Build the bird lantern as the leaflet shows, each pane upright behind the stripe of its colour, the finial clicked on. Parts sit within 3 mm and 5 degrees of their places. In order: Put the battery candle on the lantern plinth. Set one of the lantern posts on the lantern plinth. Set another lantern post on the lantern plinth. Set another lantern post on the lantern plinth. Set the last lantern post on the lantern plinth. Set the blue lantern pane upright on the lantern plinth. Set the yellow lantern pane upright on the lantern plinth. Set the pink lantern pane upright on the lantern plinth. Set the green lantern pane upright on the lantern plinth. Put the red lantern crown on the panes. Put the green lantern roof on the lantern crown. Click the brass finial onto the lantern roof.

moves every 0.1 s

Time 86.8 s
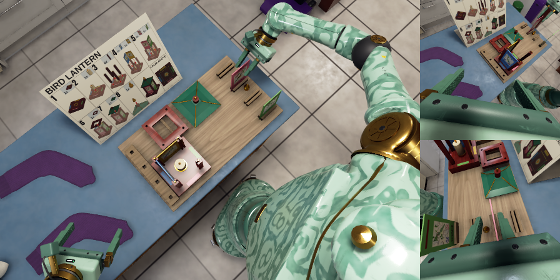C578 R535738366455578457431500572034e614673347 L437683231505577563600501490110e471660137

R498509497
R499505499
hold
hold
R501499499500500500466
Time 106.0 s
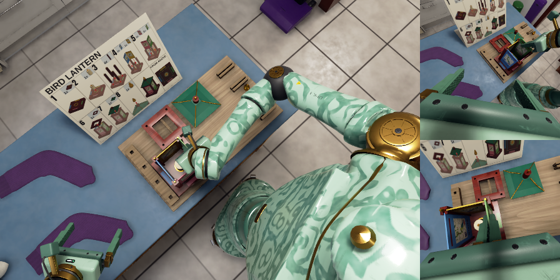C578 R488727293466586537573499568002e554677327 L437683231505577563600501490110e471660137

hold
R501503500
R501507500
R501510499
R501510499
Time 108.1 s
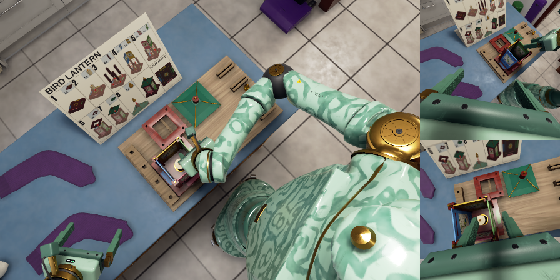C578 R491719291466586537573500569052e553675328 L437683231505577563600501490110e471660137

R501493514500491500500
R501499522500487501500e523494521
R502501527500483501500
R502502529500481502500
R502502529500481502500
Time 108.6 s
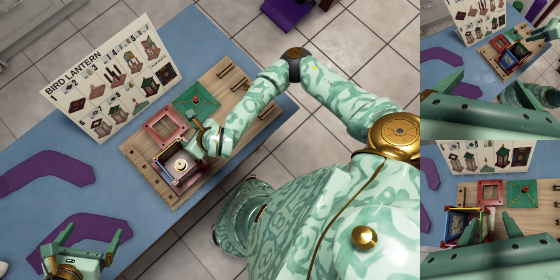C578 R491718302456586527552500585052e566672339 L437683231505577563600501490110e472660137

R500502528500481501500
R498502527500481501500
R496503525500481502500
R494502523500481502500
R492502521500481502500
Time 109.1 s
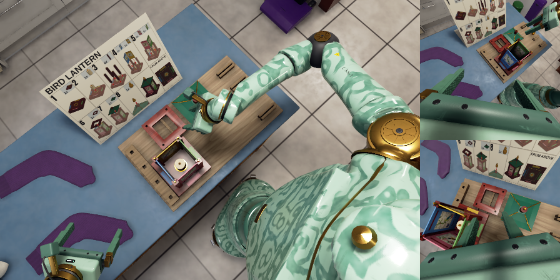C578 R489720316448585510520501598052e580668347 L437683231505577563600501490110e472660137

R489502519500480502500
R486502517500480501500
R483502515500481502500
R481502513500481502500
R479502511500481502500
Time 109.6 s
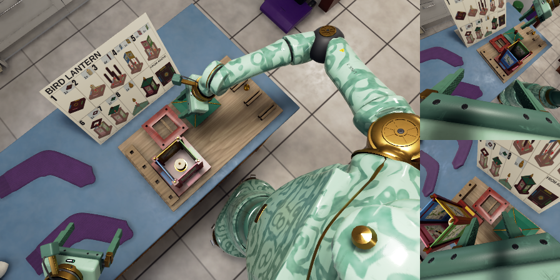C578 R481722326446584490484501599052e580665349 L437683231505577563600501490110e471660137

R477502509500481502500
R474502507501481502500
R472502506501480501500
R471503506501480501500
R472503505501482502500
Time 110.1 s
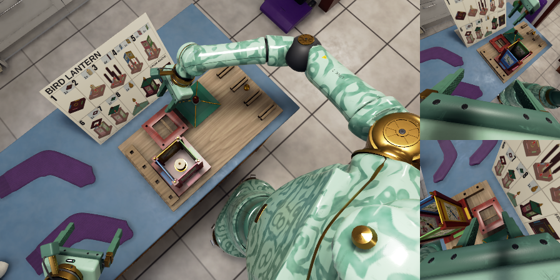C578 R467723330452583471449501586052e564666342 L437683231505577563600501490110e471660137

R474502505501483502500
R479501504501486502500
R486501502501491501500
R493501501501495500500
hold
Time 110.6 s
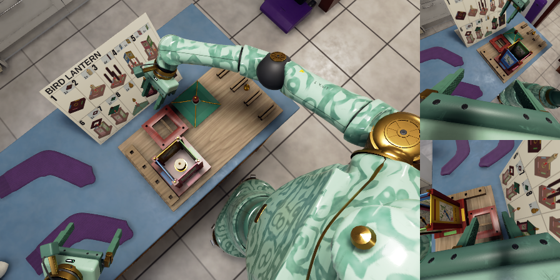C578 R457724331458582461432500573052e547665329 L437683231505577563600501490110e471660137

hold
hold
R500502500 L501501500
R500507500e501512499 L500507500e499506500
R500514499e502525500 L500514500e498513500
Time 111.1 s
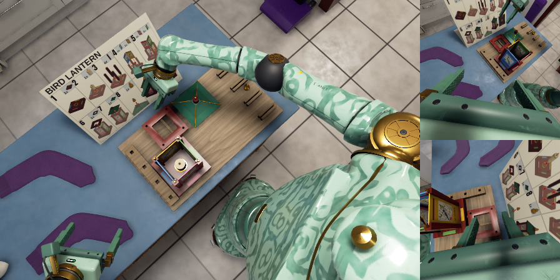C578 R457726331458582461432500573052e547667328 L437685231505577563600501490110e471661137

R500521500e502532500 L500521500e498519499
R500525501e500533498 L500525500e499521499
R500527500e500532497 L500526499e499522499
R501525500e500530499 L501524499499500499500e499521499
R500521500e501528501 L501522500e498520500
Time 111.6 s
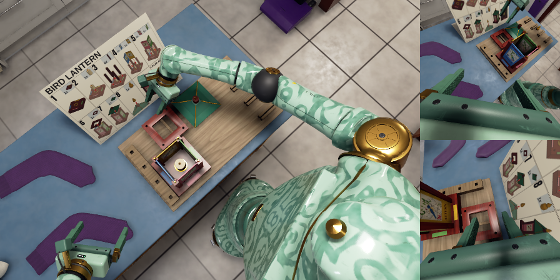C578 R457739331459582461431500573052e547684328 L437698231506578563600500490110e471672137

R500519500e502527502 L500519500500500500500e498519499
R501520500e502527502 L500519500e499519498
R501519500e501526502 L501520500e499519498
R501518500e501526502 L501519500e498518498
R500518500e501527502 L501518499e498518498
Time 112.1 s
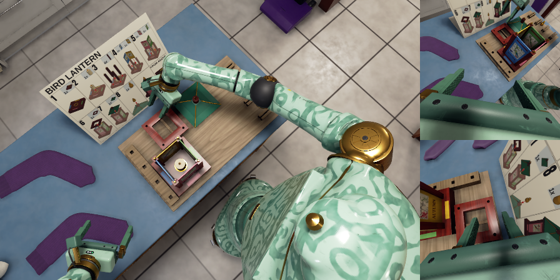C578 R457750331459582461431500573052e548698329 L437709231506578563600500490110e470683136

R500515500e502527503 L501515499e498518498
R500509500e502522503 L501509500e498513499
R500502500e501510501
Re500502499
hold
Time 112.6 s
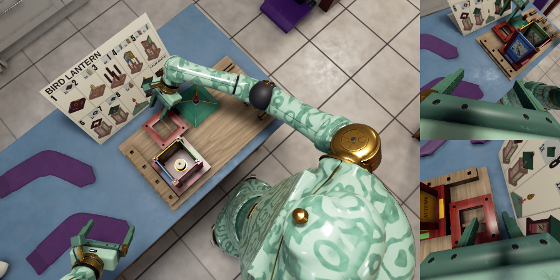C578 R457754331458582461432500573052e549707330 L437713231506578563600500490110e469688136

R501501499
L500500500
R500502499
R499506497500500501500
R498511496
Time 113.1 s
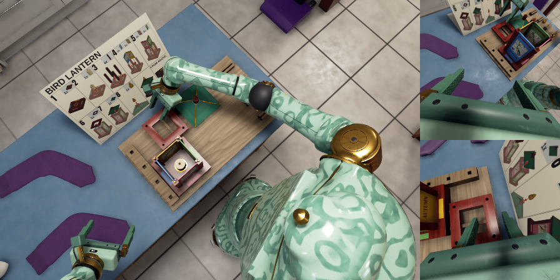C578 R457755330458582461431500573052e549708329 L437713231506578563600500490110e469688136

R497514496
R497514496
R497513496
R498512497
R497510497
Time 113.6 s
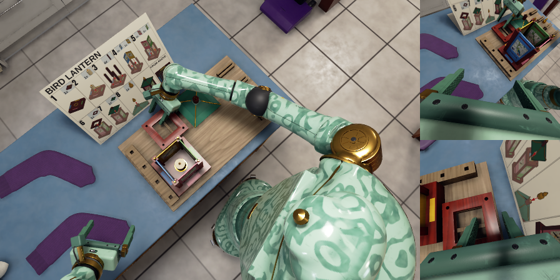C578 R455763328458582461431500573052e546709326 L437713231506578563600500490110e469688136

R497509497
R498507498
R499505499
R500502499
hold
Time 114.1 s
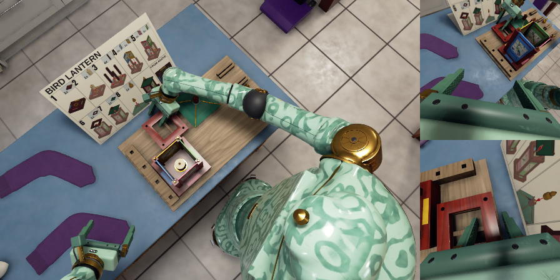C578 R454766327458582461431500573052e544708323 L437713231506578563600500490110e469688136

hold
hold
R501500500500499500460
R501500500500499500460
R501500501500500500463
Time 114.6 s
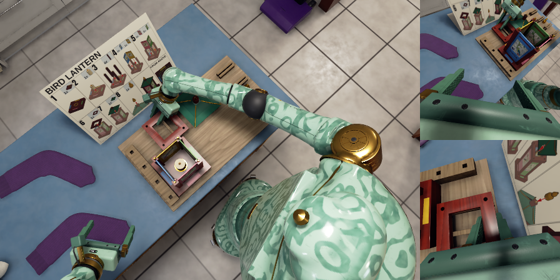C578 R454766327458582460431500572028e544708323 L437713231506578563600500490110e469688136

hold
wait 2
R501494501
R501487501
R500473500
R500462499500500500500
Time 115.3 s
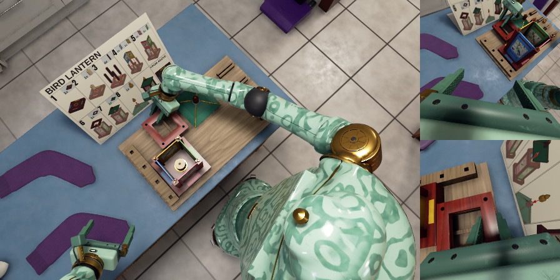C578 R454761328458582461431499573028e545708326 L437713231506578563600500490110e469688136

R500454499
R500450499
R500447500
R501447499
R503448494
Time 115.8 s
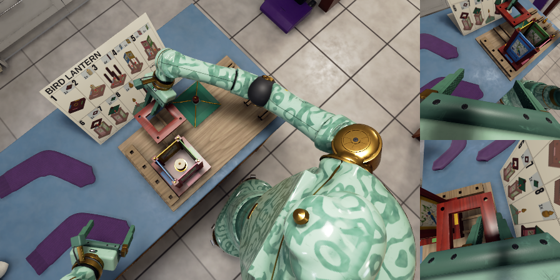C578 R454735328458582461432499573028e547701332 L437713231506578563600500490110e469688136

R505449489
R509455479
R514463469
R518476461
R520487456
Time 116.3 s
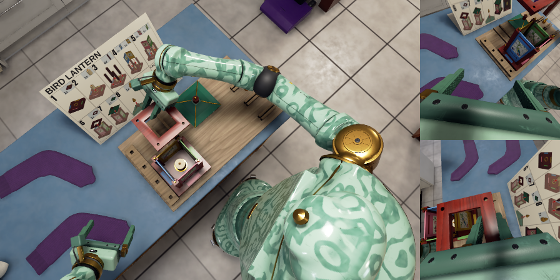C578 R460714315457582462432498573028e550697337 L437713231506578563600500490110e469688136

R520496455
R519501456
R517506461
R515508466
R511510476
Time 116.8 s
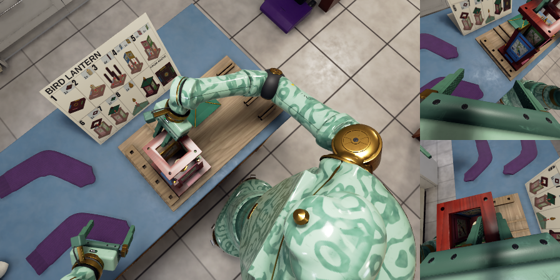C578 R469715294457582462432499573028e553702337 L437713231506578563600500490110e469688136

R506509487
R503506495
hold
hold
hold
R500503500
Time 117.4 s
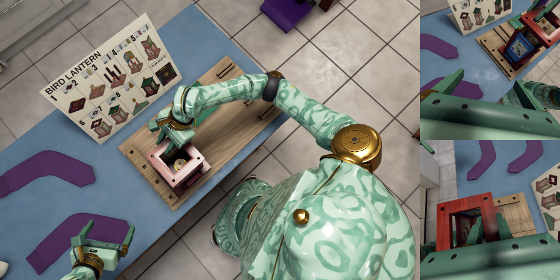C578 R470718290457582461432499573028e554704336 L437713231506578563600500490110e469688136

R500507500
R500510499
R500511499
R500509499
R500507500
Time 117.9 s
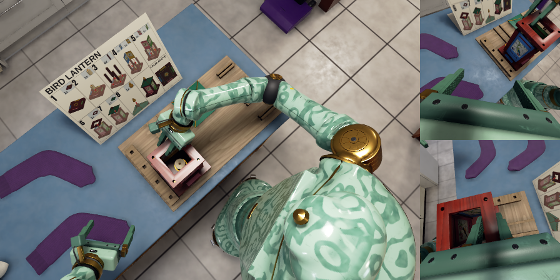C578 R470723290457582461432499573028e555707335 L437713231506578563600500490110e469688136

R501505500
R501505500
R500505500
R500505500
hold
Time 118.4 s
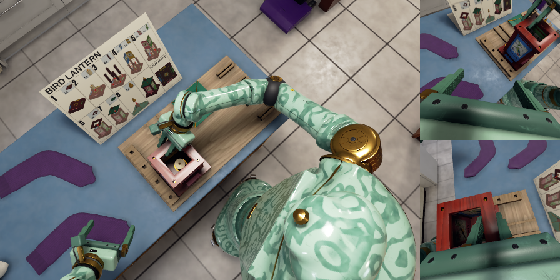C578 R470726290457582461431499573028e556709335 L437713231506578563600500490110e469688136

hold
R501500500
hold
R501500500500500500524
hold
hold
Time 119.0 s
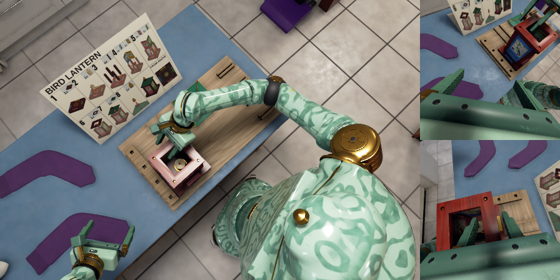C578 R470727290457582461432499573052e556709335 L437713231506578563600500490110e469688136

hold
hold
R502494501
R504486503
R506476505
R508469507500500500496
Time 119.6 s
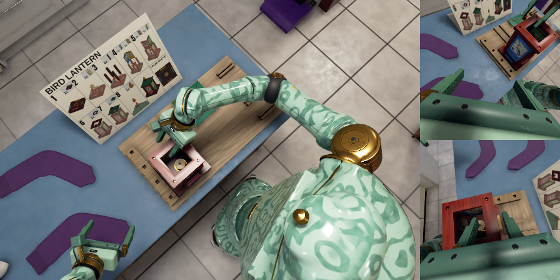C578 R472721291457582461432499573052e556706337 L437713231506578563600500490110e469688136

R506472507e499485508
R503480506500501500500
R498493513500505500500
R493504523500509501500
R490511534499514502500
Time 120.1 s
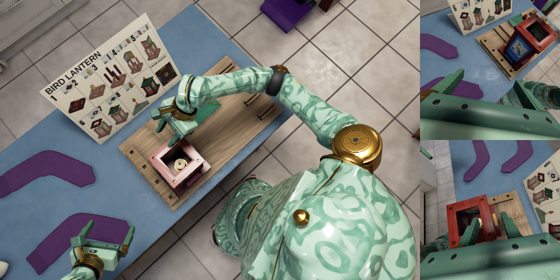C578 R471714299454581464437499578048e557701340 L437713231506578563600500490110e469688136

R489515540499516502500
R491517542500518502500
R495518541500519502500
R500518538500519502500
R506517535500518502500e520513501
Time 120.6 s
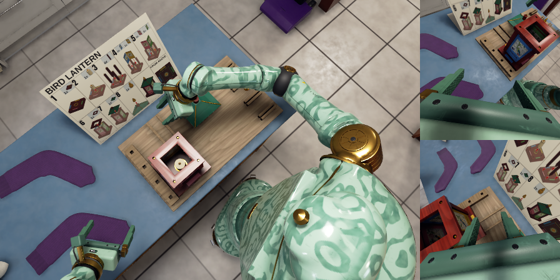C578 R468723320442579481466498594048e565706342 L437713231506578563600500490110e469688136

R512518532500518502500
R517517529500519502500
R523517526500519502500
R529518523500518502500
R535519521500518502500
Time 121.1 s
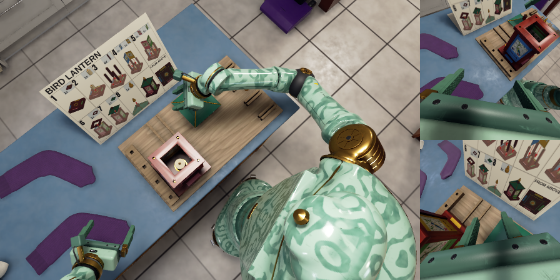C578 R478732335436577502499498600048e581712343 L437713231506578563600500490110e469688136

R538518518500518502500
R536519515500516502500
R532519512500514501500
R522517508500509501500
R511513504500505500500
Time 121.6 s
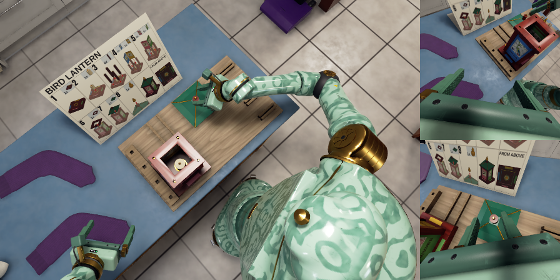C578 R495742343436574519526498596048e601715343 L437713231506578563600500490110e469688136

R505508502
hold
R500500500
hold
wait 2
R499503500
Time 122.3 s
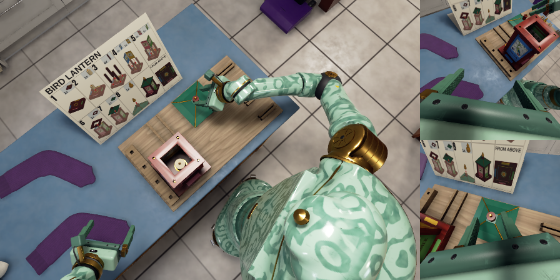C578 R496744344437575520528498596048e602716342 L437713231506578563600500490110e469688136

R497508501
R494513502
R493516502499500501500
R493516502
R494514502500500500500
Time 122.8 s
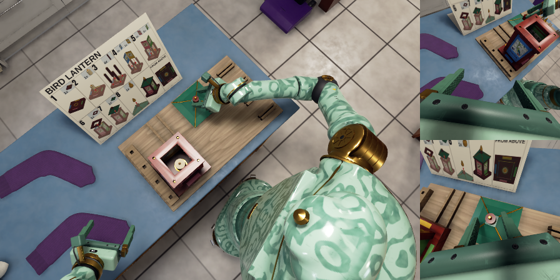C578 R493751345436575519528499596048e600719340 L437713231506578563600500490110e469688136

R495511502
R496508500
R499505500
hold
hold
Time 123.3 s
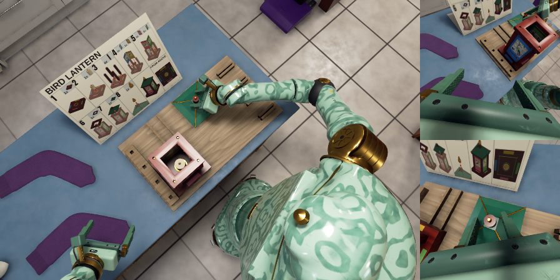C578 R492755345437575519528499596048e598720339 L437713231506578563600500490110e469688136

R500499500500500500460
R500499500500500500460
R500500500500500500460
R501500500500500500477
hold
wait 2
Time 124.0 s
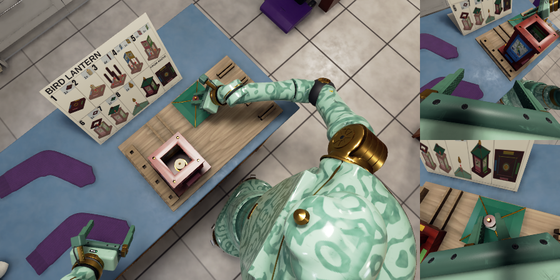C578 R492755345437575519528499596023e598720339 L437713231506578563600500490110e469688136

R500494500
R500486500
R500472500
R500461499
R500454499
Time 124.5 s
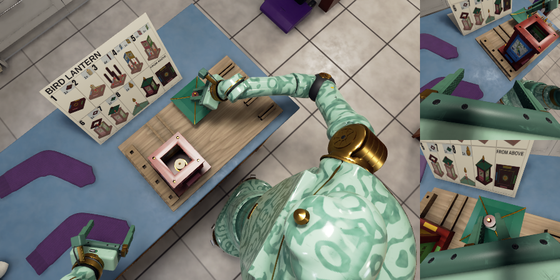C578 R492742345437575519528499596023e597717342 L437713231506578563600500490110e469688136

R500449500
R500447500
R500447499
R499447495e481482510
R497450488e478482508
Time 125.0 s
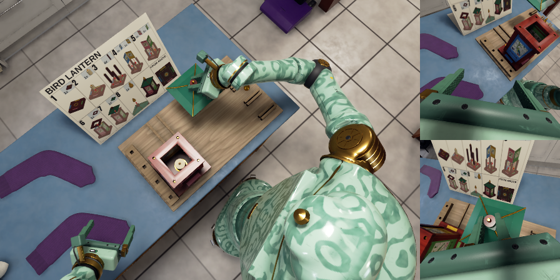C578 R491715344437575519528499596023e590707348 L437713231506578563600500490110e469688136

R495455478e473481507
R493462467
R492473458
R490483453
R490491450500500500500
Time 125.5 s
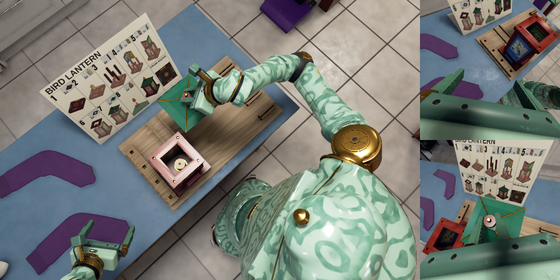C578 R487700324436575520529499596023e573698349 L437713231506578563600500490110e469688136

R490495449e461493488
R490497449e461494485
R490498449e461491483
R491499452e463489482
R492501455e466489480
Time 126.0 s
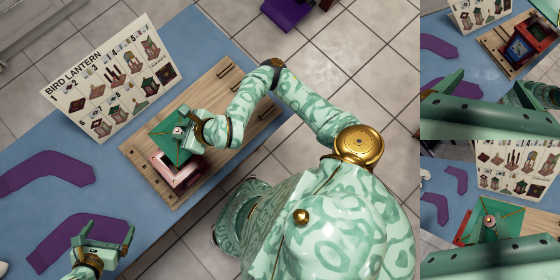C578 R481699297436574520529499596023e552693341 L437713231506578563600500490110e469688136

R492503458e470492479
R493506464e476496480
R496508476e485502485
R499508487
R500506495
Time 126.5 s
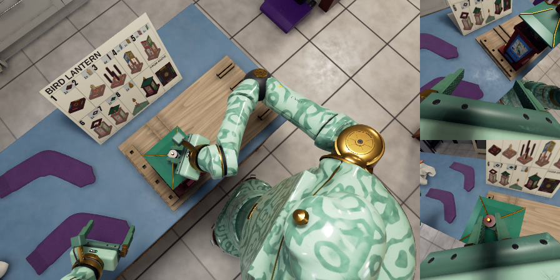C578 R479703283436574520529499596023e541692332 L437713231506578563600500490110e469688136

hold
hold
hold
R500504500500501500500
R500509500
R500511500
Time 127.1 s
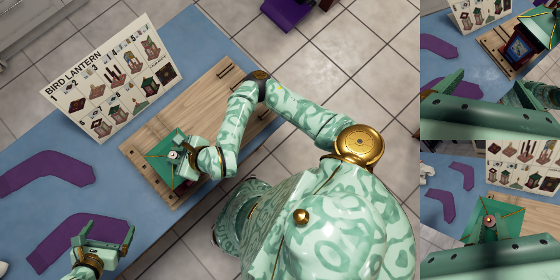C578 R479706283437575520530499596023e542694331 L437713231506578563600500490110e469688136

R500510500
R500508500
R500507500
R500506500
R501505500
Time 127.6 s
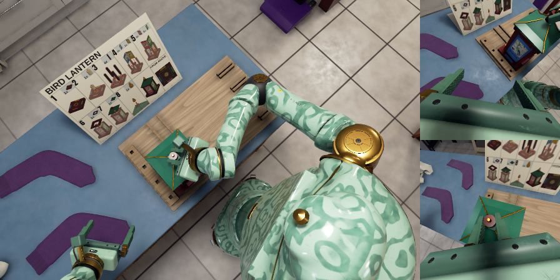C578 R478710283437575520530499596023e543698331 L437713231506578563600500490110e469688136

R501503500
hold
hold
R501500500500500500525
hold
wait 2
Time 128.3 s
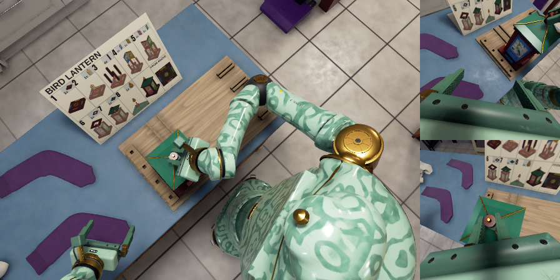C578 R478711283436574520530499596023e544699331 L437713231506578563600500490110e469688136

hold
hold
R500499500
R502495499
R505490498
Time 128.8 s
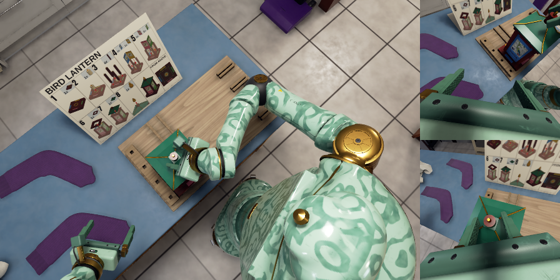C578 R479711283436575520530499596048e544698331 L437713231506578563600500490110e469688136

R509483500
R513479503500501500500e499481508
R517487514500503500500e509487514
R520501528500505500500e523499520
R522513538500506499500e534512523
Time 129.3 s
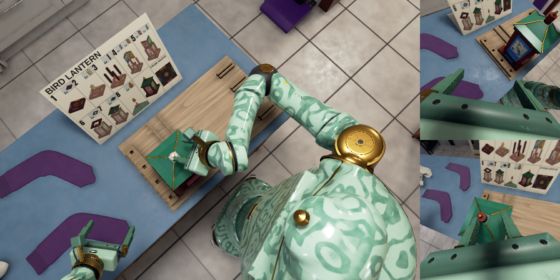C578 R486705289437574523533500594048e547692337 L437713231506578563600500490110e469688136

R522520542499507499500
R521523543499507499500
R522524543500507499500
R524524542500508499500
R525524542500508499500
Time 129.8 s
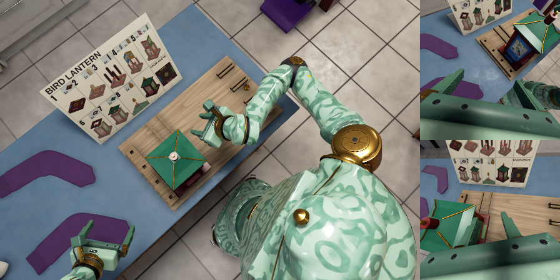C578 R498717312442576529545500589048e573701348 L437713231506578563600500490110e469688136

R527524541500507500500
R529524539500507500500
R530524537500507499500
R531524536500507499500
R533524535500508499500
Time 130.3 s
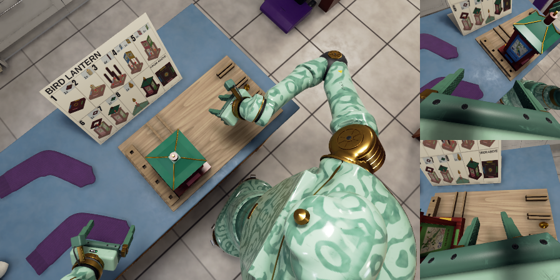C578 R513730333447576537556500583048e602699352 L437713231506578563600500490110e469688136

R535523534500508500500
R536523532500507500500
R537523531500507499500
R536523528500507499500
R535523526500506499500
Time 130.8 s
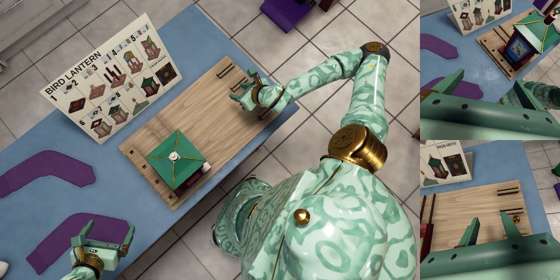C578 R530742349452577543566499575048e624685352 L437713231506578563600500490110e469688136

R532523524499505499500
R529523521499505500500
R521519515500504500500
R513515509
R506509504500501499500
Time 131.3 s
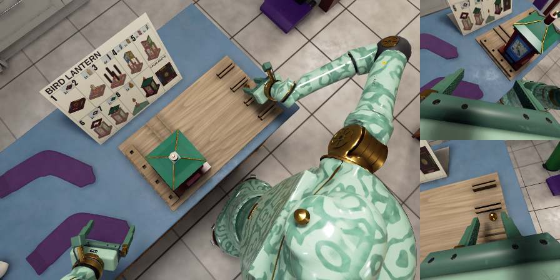C578 R545754360456577546572499570048e631677350 L437713231506578563600500490110e469688136

R502503501500501500500
hold
hold
R499503501
R497507502
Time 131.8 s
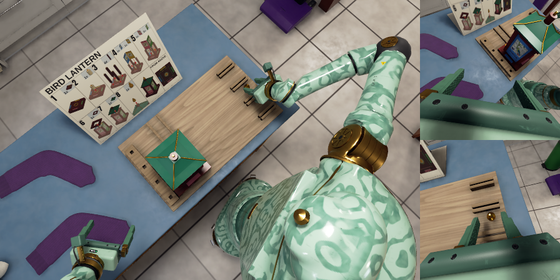C578 R545755361457577547572499569048e631678350 L437713231506578563600500490110e469688136

R496513503
R496516505500500499500
R496516505
R496514504
R497512503
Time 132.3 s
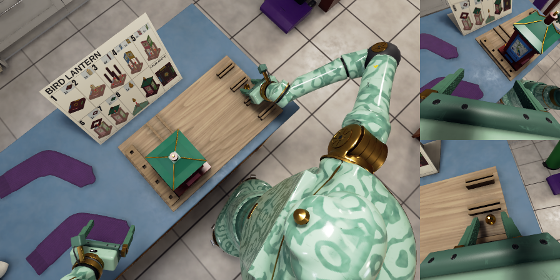C578 R543763363457578547572498569048e628685350 L437713231506578563600500490110e469688136

R498509502
R499504501
hold
R500499500
R500499500500500500460
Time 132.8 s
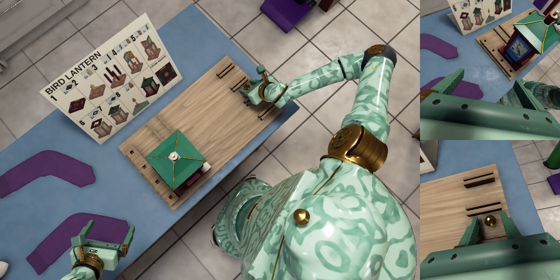C578 R542766364457578547572498569048e627687350 L437713231506578563600500490110e469688136

R500499500500500500460
R500500500500500500461
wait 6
R500500500
hold
hold
R500494500
R499486499
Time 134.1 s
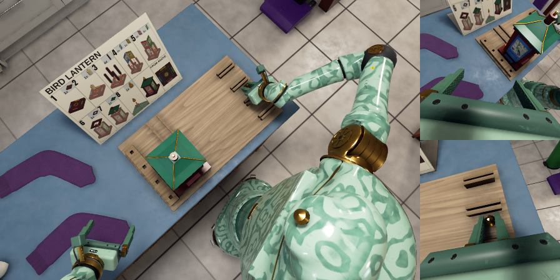C578 R542765364457578547572498569021e627686350 L437713231506578563600500490110e469688136

R494476493500499500500
R488468485500497500500
R481465476500495500500
R475467470500494500500
R472469467500494500500e480516504
